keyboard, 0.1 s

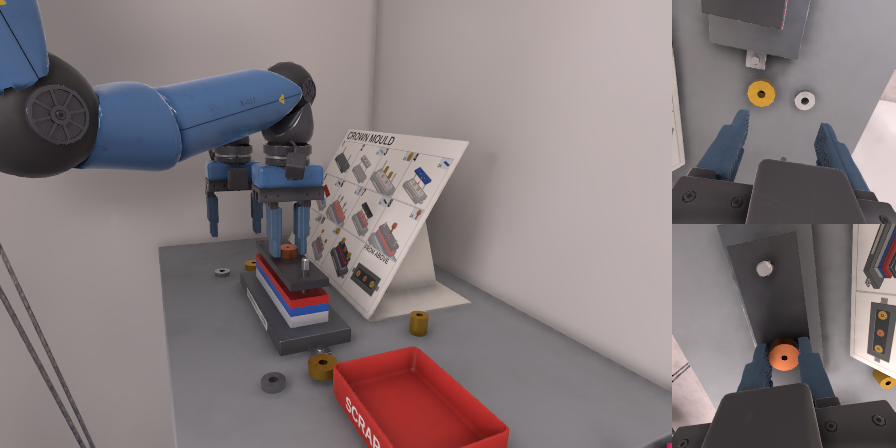R -67 195 599, 0 100 0, 92 0 40, 29. L -181 210 750, 0 100 0, -92 0 -40, 68. Base. Camera 1159, 1 26 97, 100 -3 0

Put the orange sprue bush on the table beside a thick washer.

R> r13 x13 L> d1 r4 s2
